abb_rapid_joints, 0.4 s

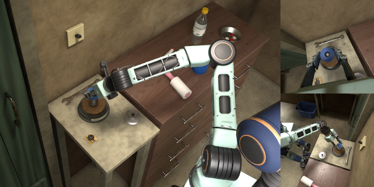R joints -115 -60 -97 117 -102 59 -100, 607 -101 1012, 55 -18 -81, -31 -95 0, 53. Torso joints 389. Camera 82 629 2141, 25 -58 -78, -86 -51 10
MoveAbsJ [-115.3,-60.0,-97.4,116.6,-102.5,59.4,-100.2], vmax, fine, tool0;
g_MoveTo 52.9;
Set_torso [389.3];

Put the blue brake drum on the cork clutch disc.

MoveAbsJ [-116.1,-61.1,-99.4,116.9,-104.8,58.8,-98.7], vmax, fine, tool0;
g_MoveTo 39.5;
